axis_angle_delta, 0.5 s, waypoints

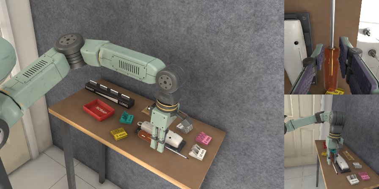R 430 -467 860, 0 -1 -100, -93 38 0, 25. Camera -137 -468 1406, 83 12 -55, 20 -98 9

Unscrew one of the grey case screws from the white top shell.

position: -7.8 5.4 -0.9; rotation: 0.39 0.19 0.90 1.1; gripper: 2.2
